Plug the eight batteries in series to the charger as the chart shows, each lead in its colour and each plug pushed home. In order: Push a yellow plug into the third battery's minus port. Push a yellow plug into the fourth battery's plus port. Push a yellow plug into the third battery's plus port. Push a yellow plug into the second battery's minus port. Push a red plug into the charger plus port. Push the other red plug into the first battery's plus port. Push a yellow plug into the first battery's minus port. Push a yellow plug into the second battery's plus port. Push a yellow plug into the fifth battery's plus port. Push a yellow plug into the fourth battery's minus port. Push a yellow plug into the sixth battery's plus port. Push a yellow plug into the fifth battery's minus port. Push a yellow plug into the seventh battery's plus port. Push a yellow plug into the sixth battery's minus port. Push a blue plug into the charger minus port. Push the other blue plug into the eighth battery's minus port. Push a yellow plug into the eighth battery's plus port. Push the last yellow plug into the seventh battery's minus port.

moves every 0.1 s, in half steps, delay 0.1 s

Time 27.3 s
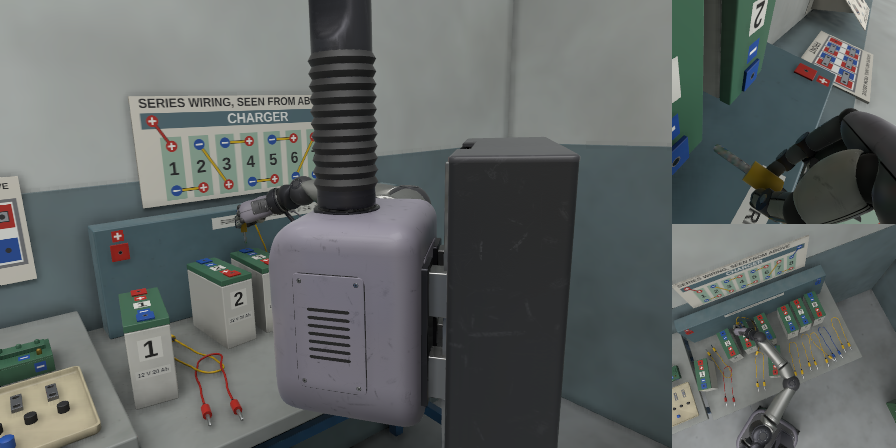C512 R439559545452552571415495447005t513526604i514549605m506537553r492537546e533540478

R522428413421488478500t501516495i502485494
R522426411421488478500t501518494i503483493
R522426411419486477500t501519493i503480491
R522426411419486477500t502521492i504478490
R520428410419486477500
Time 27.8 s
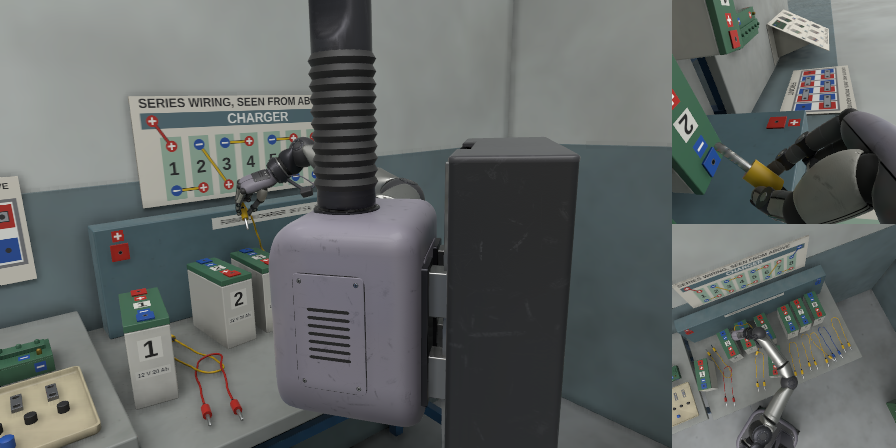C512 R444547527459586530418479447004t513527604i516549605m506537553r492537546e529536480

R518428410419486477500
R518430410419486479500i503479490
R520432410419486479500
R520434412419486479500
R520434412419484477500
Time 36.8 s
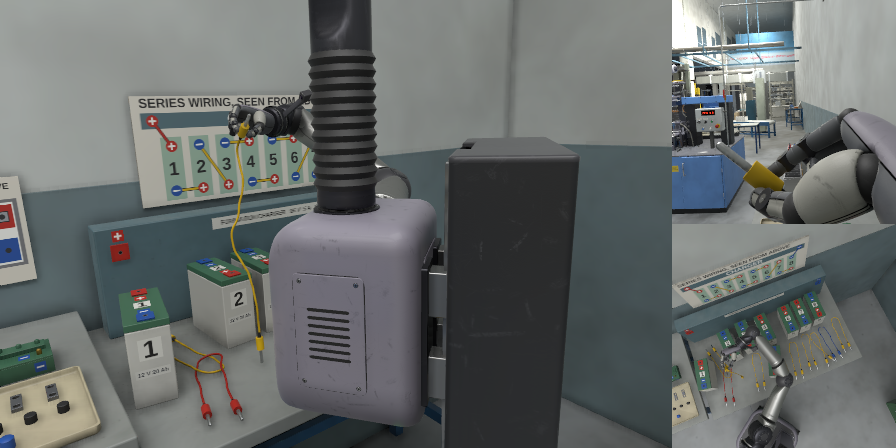C512 R456500478498540409412455482005t514525604i513549605m506537553r492537546e524532481

hold
hold
hold
hold
hold
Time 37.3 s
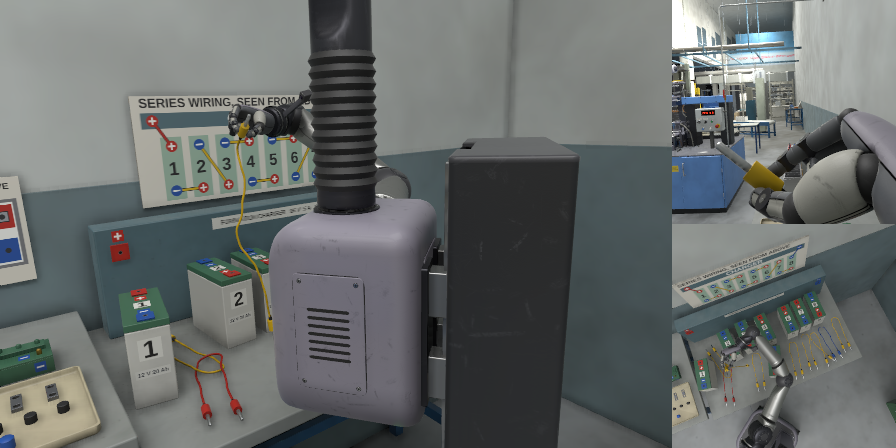C512 R456500478498540409412455482005t514525604i513549605m506537553r492537546e524532481

hold
hold
Rt500510497
hold
hold
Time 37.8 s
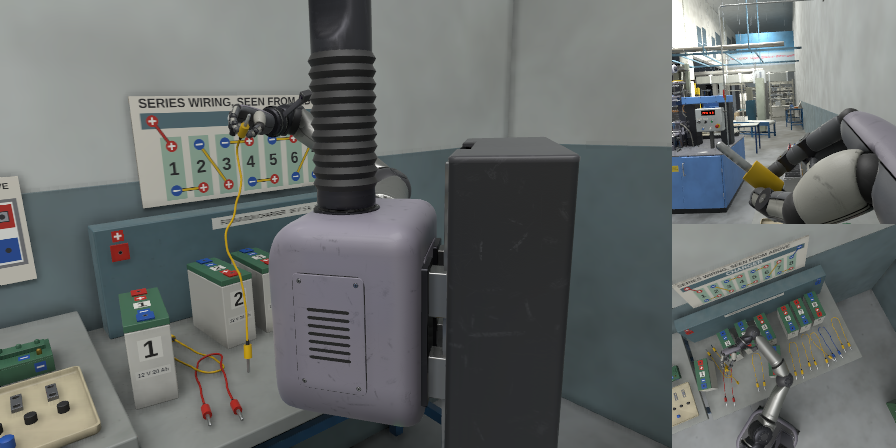C512 R456500478498540409412455482005t514525604i513549605m506537553r492537546e524532481

hold
hold
hold
hold
hold
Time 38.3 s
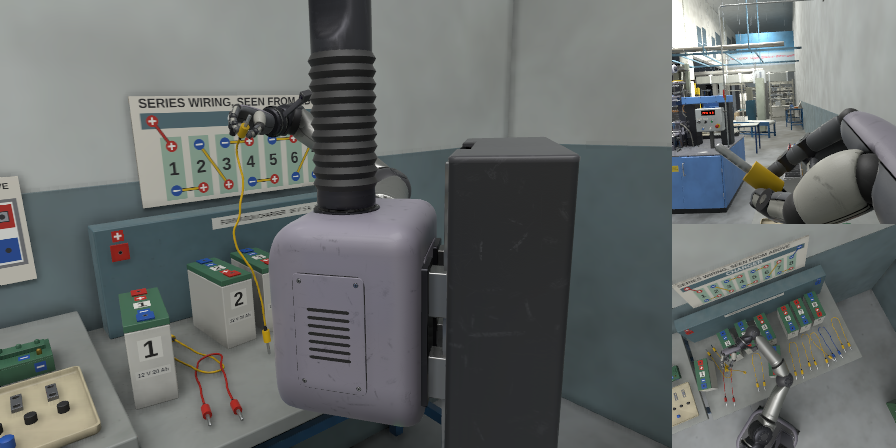C512 R456500478498540409412455482005t513526604i513549605m506537553r492537546e524532481

hold
hold
hold
hold
hold
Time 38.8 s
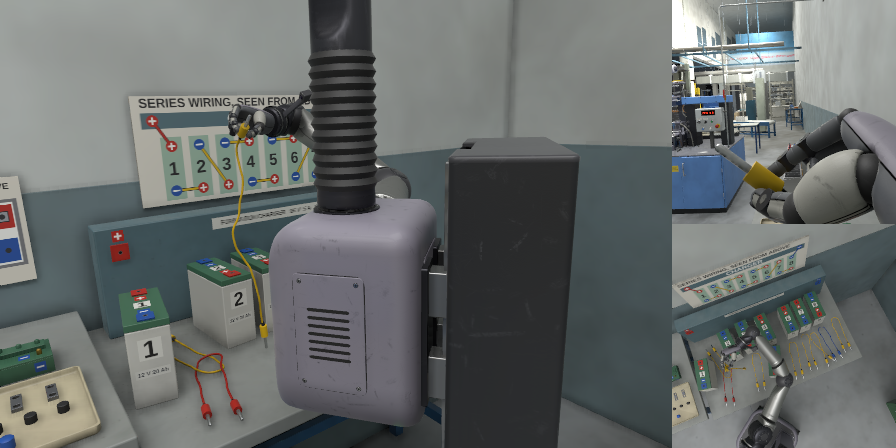C512 R456500478498540409412455482005t513526604i513549605m506537553r492537546e524532481

hold
hold
hold
hold
hold
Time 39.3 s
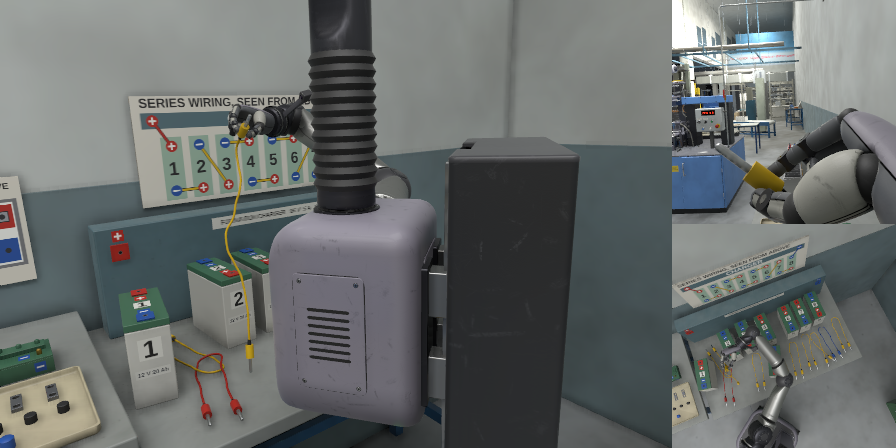C512 R456500478498540409412455482005t513526604i513549605m506537553r492537546e524532481

hold
hold
hold
hold
hold
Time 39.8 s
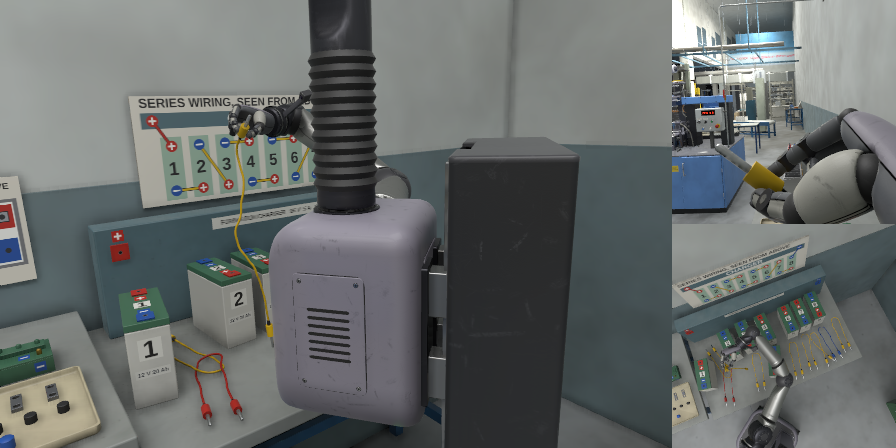C512 R456500478498540409412455482005t513526604i513549605m506537553r492537546e524532481

hold
hold
hold
hold
hold
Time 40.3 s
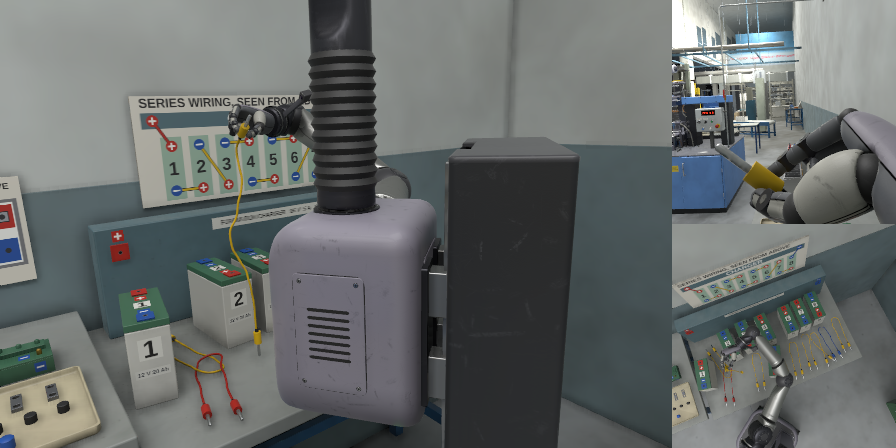C512 R456500478498540409412455482005t513526604i513549605m506537553r492537546e524532481

hold
hold
hold
hold
hold
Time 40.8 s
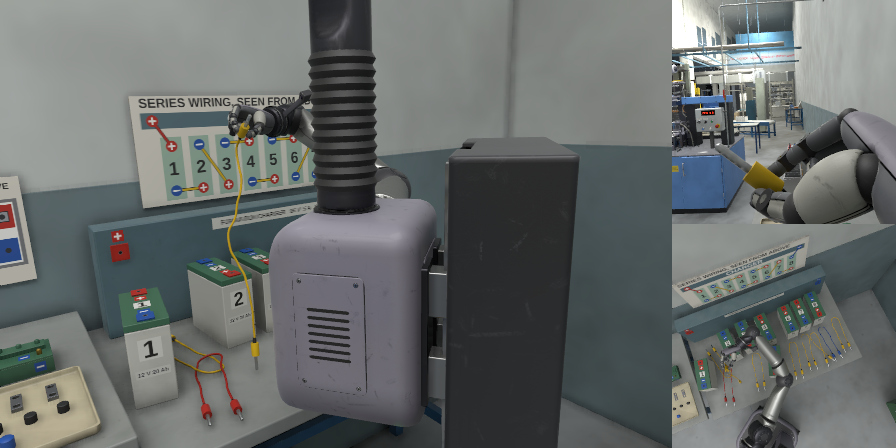C512 R456500478498540409412455482005t513526604i513549605m506537553r492537546e524532481

hold
hold
hold
hold
hold
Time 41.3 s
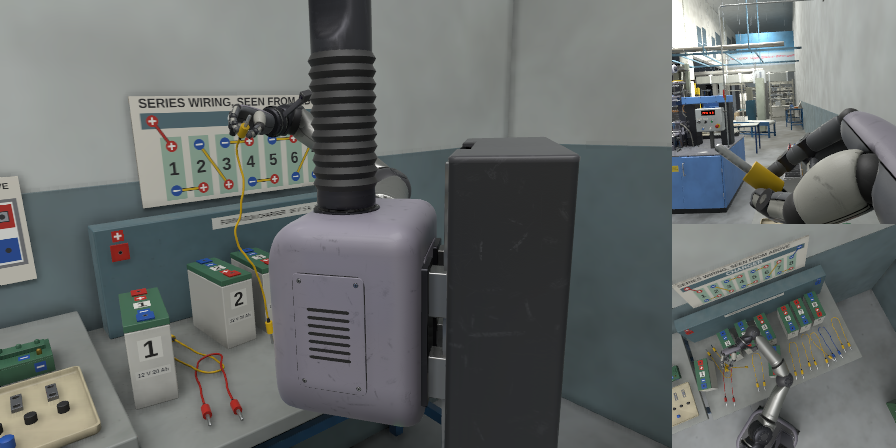C512 R456500478498540409412455482005t513526604i513549605m506537553r492537546e524532481

hold
hold
hold
hold
R498508498508502502500
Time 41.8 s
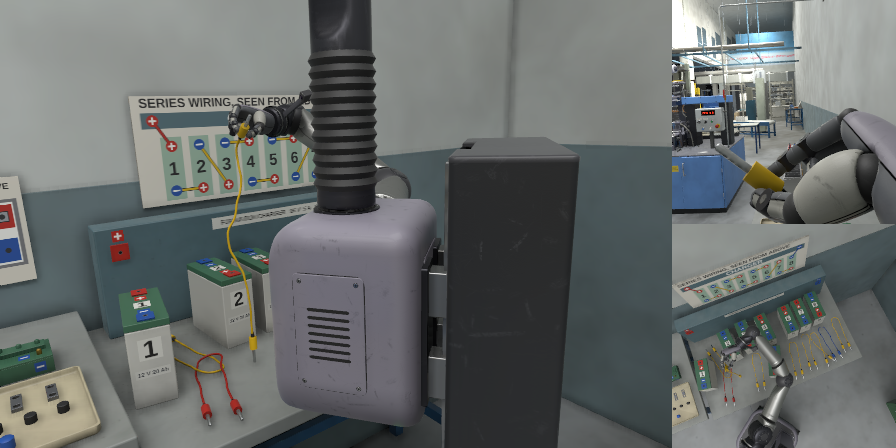C512 R456500478498540409412455482005t513526604i513549605m506537553r492537546e524532481

R498522498518502504500
R498542498533506509500
R498562500548508513500
R497582503562506518500
R494596507573502521500t501512497
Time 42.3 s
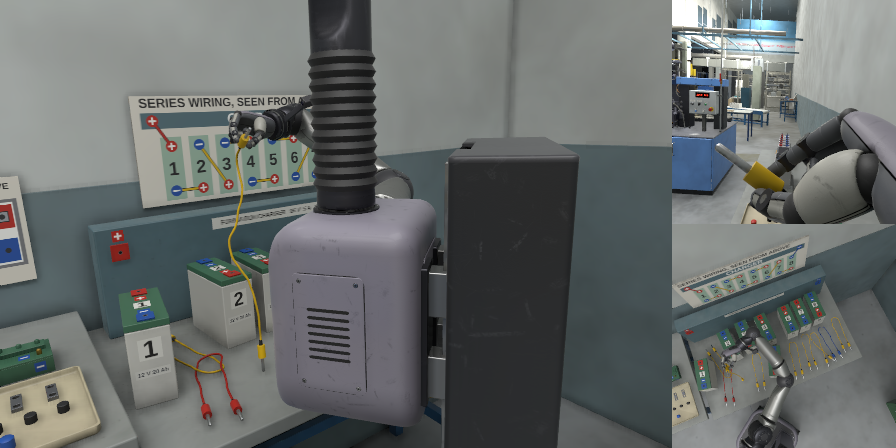C512 R455506478494553415414455478005t513526604i513549605m506537553r492537546e525533480

R491608521578496526500t501514496i502488496
R488614534580490528500t502516495i503486495
R488616553579484530500t502518494i503483493
R486616569578480534500t502519493i503481492
R485610585578480536500t503521492i503479490
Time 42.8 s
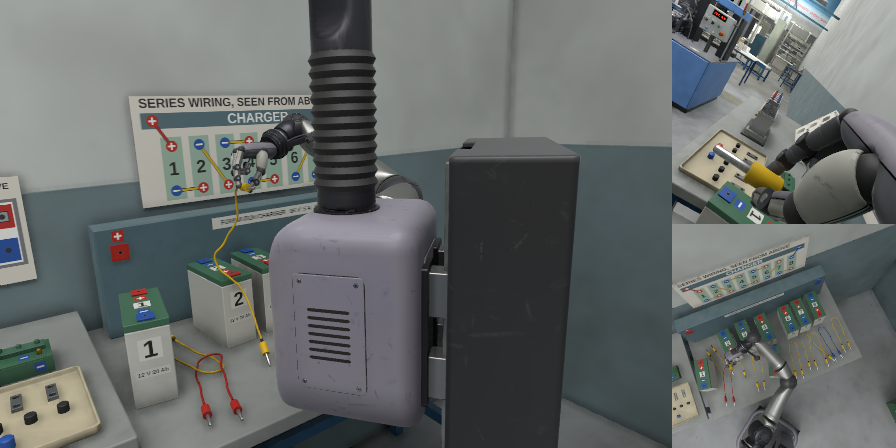C512 R453529484482586452423458452004t513527604i514549605m506537553r492537546e529536480

R486602599577486540500
R486586614577494542500
R486572624576504544500
R487558630576518544500
R484548632577530542500e531514491
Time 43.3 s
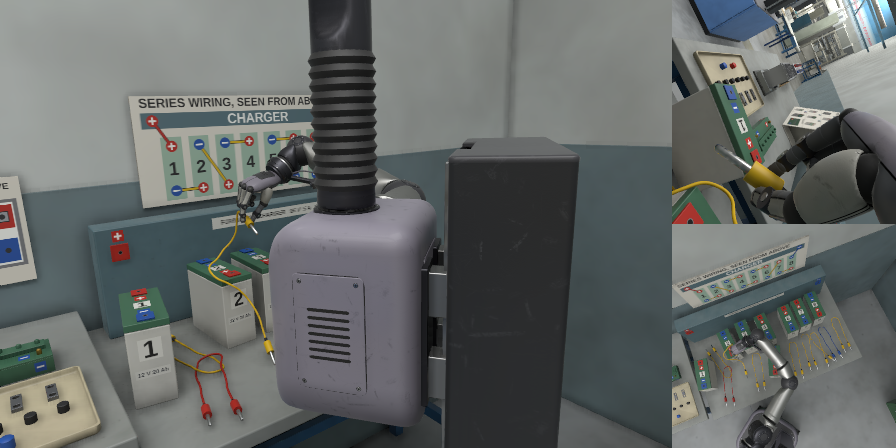C512 R449549506459591498438470428004t513527604i514549605m506537553r492537546e531538479

R482540625577540540500
R480538616577546538500
R476536603580548537500
R472534594578548534500
R466534587571540529500
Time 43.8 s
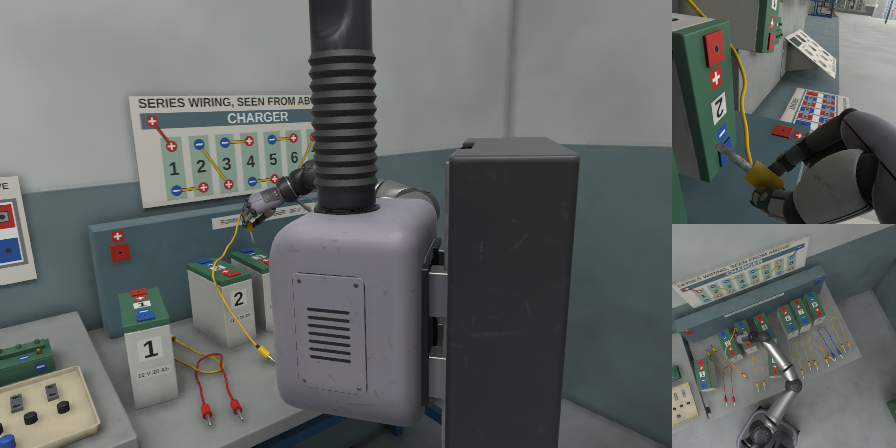C512 R445558533444564552426489434004t513527604i514549605m506537553r492537546e537542476

R463534582559532522500
R464530570540520513500
R469524555523512507500
R480512534
R490504516t502518493i503482492
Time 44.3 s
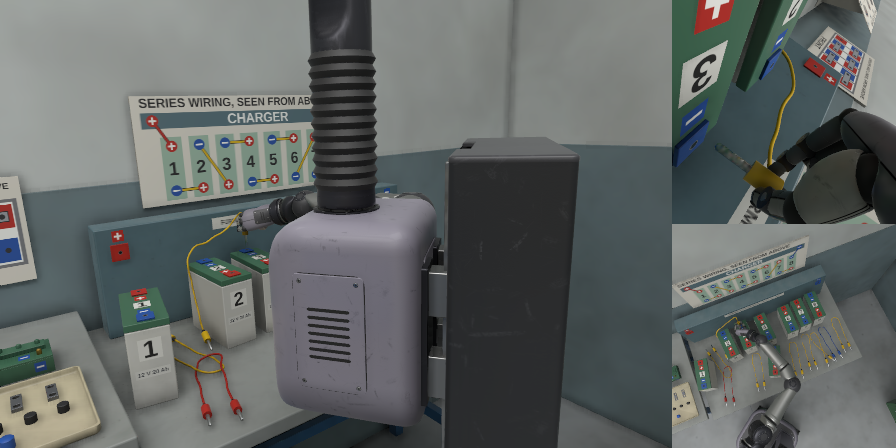C512 R438564550450532581415500448004t513527604i514549605m506537553r492537546e534543478

R497500505502502500500t501512496i501489496
Rt501509497i500491497
hold
hold
hold
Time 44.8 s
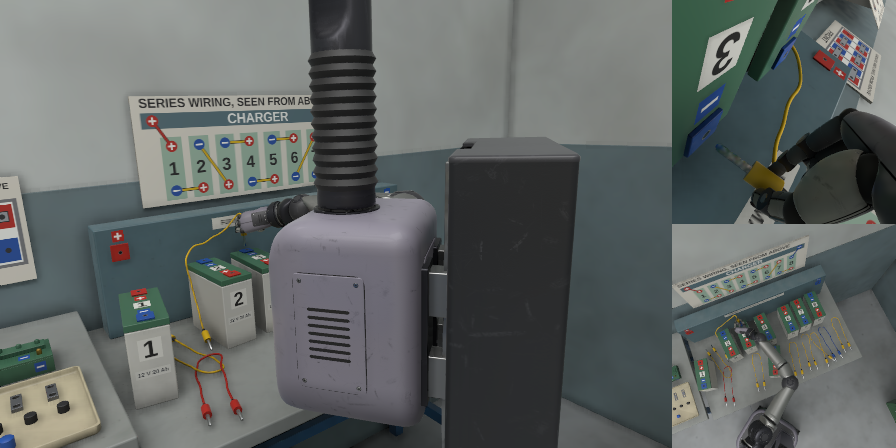C512 R437564552451530582414500449005t513526604i513550605m506537553r492537546e532542479

hold
hold
hold
hold
hold
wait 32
